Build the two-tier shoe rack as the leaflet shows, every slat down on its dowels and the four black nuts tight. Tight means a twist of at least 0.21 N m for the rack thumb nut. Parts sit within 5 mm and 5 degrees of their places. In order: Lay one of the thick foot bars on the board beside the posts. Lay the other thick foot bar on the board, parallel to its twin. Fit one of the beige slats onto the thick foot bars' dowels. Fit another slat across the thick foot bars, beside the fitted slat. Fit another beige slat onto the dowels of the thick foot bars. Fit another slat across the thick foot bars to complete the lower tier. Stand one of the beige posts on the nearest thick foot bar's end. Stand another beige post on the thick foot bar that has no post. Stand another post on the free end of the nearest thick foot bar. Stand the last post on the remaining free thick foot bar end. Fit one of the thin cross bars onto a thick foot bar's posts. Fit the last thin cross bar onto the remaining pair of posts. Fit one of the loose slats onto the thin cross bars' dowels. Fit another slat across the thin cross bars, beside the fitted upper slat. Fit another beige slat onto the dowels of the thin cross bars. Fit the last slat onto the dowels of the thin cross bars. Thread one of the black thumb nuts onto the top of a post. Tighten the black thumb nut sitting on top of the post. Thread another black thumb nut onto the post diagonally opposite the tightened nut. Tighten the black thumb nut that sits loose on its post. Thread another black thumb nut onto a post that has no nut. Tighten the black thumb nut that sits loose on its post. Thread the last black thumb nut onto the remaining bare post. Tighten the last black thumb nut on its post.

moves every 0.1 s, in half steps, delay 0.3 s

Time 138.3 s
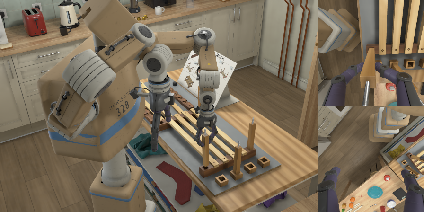C532 R497653471500600500529500596126t500426646i500574647e458584432 L541736562499600499588501547014t500514645i500482646e541639609

L496506501
L496506501
L497504501t500471483i500546469
L497504501
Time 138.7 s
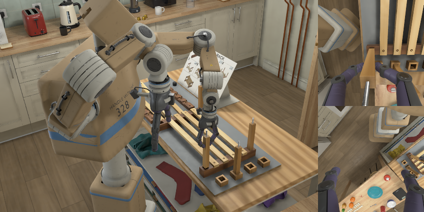C532 R497653471500600500529500596126t500426646i500574647e458584432 L542738562496600498588505548014t500514645i500482646e541641610

L497504501
L497506501
L497508501
L497508501
